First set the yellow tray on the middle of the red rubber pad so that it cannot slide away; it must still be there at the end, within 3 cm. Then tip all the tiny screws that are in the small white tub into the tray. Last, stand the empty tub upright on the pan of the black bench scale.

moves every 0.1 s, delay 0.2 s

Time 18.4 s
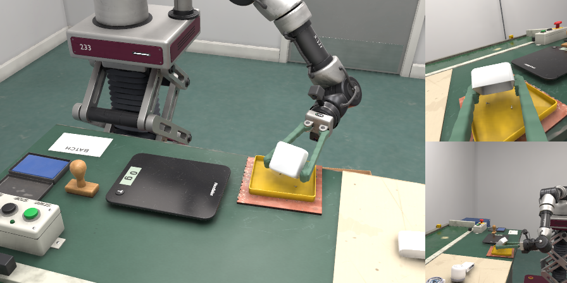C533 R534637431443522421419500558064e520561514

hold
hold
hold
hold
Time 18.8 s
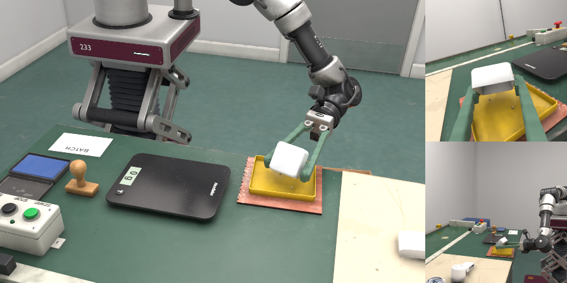C533 R534637430443522421419500558064e520561514

hold
hold
hold
R499498501500500499500
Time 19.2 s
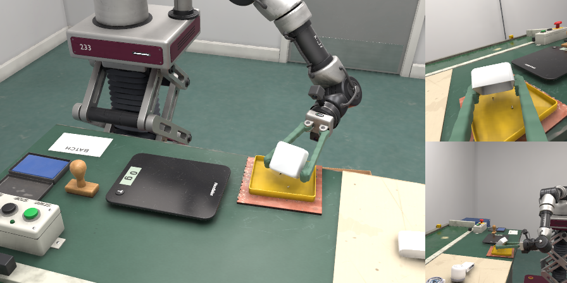C533 R534637430443522421419500558064e520561514

R496492501500501497500
R493485501501502494500
R490485500501504489500
R488487500501506484500e481471479
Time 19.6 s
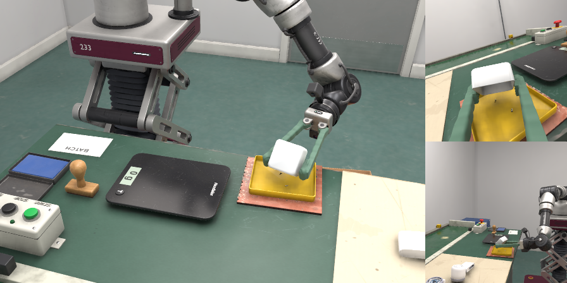C533 R533635430444524421419502559064e519558513

R487491501502507483500
R488494500502507482500
R488496500501507482500
R489496500501507483500
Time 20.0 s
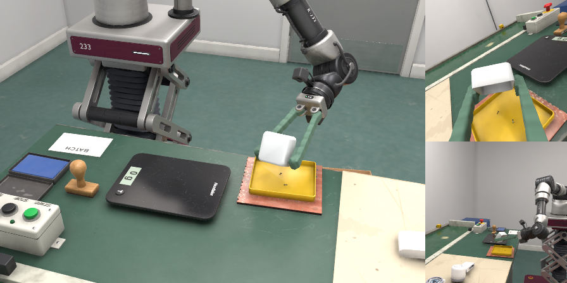C533 R528630430445539426427520565064e514543508

R488497500502507483500
R488498500502507483500
R488498500501507482500
R488499501501507482500
